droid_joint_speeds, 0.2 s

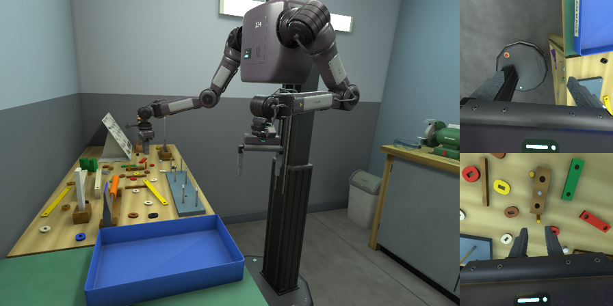R joints 18 19 29 53 -32 -76 -13, 471 -499 879, 0 0 -100, 16 -99 0, 29. L joints -47 -2 2 135 8 -88 58, 222 239 984, 0 0 -100, 93 -36 0, 110. Torso joints 944. Base. Camera 660 909 1252, -43 -87 -26, -90 43 5

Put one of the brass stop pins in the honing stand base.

[0.13, 0.14, -0.24, -0.53, 0.21, 0.39, -0.11, 0.74, 0.02, 0.01, 0.00, -0.01, 0.00, -0.01, 0.01, 0.00, 0.000, 0.000, 0.000, 0.00]
